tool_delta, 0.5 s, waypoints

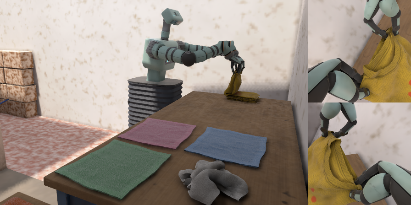R 562 218 1709, 2 100 0, 100 -2 -7, 4, tips 13 29 105, 18 46 106, 3 46 106. L 625 218 1834, 1 100 -2, -67 2 75, 4, tips 12 -29 105, 18 -45 106, 3 -46 106. Base. Camera 1214, 0 25 97, 100 -1 0

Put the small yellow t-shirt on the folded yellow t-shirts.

R468582601487500504496t500504500i500498499m500499500 L465419601512500495497t500498500i500502500m500501499 B500500500
